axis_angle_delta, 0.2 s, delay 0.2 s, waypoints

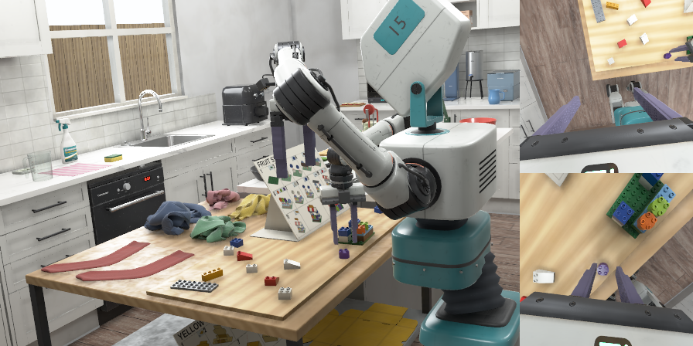R 390 -198 65, 0 -1 -100, -84 -55 1, 45. L 326 181 371, 0 0 -100, 0 -100 0, 128. Base. Camera -375 1425 657, 53 -82 -20, -85 -53 -8

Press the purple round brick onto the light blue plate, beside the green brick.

right position: 0.0 1.3 -1.0; rotation: 0.26 -0.09 0.96 2.6; gripper: 4.8
left position: 0.0 0.0 0.1
base: 0.0 0.0 0.0
